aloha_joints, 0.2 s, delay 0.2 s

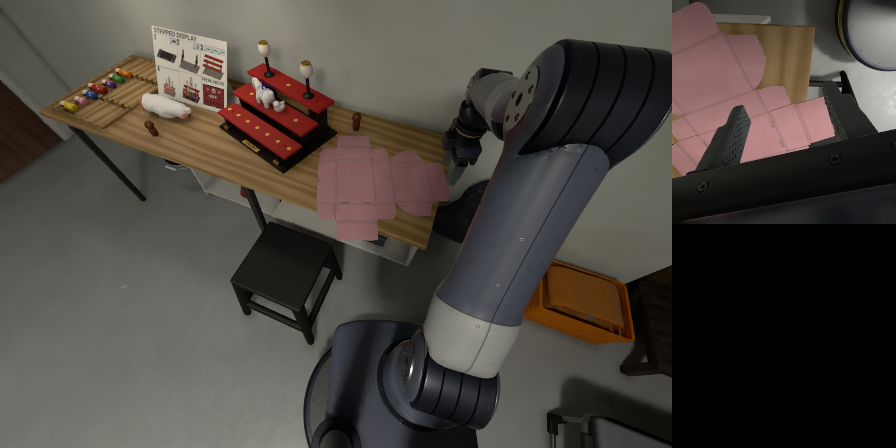R joints 10 38 75 0 67 -102, 555 -87 296, 1 -1 -100, -100 -3 -1, 68. Torso joints 573. Base. Head 6 57. Camera 12 160 825, 54 6 -84, 10 -99 0
[0.172, 0.656, 1.302, -0.006, 1.171, -1.772, 0.62, 0.573, 0.000, 0.000, 0.000, 0.105, 0.995]

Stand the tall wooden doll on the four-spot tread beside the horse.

[0.172, 0.656, 1.302, -0.006, 1.172, -1.773, 0.62, 0.573, 0.110, -0.057, 0.047, 0.104, 0.995]
